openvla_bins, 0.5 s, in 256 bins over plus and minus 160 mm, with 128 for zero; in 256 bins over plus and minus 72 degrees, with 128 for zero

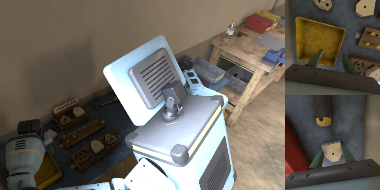R -57 -33 1435, -7 73 68, -67 -54 51, 53. L -455 284 933, -7 73 68, 74 -42 53, 62. Base. Camera 973, 7 -73 -68

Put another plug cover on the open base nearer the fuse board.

122 116 68 129 115 116 101 128 128 128 128 128 128 144 128 128 128
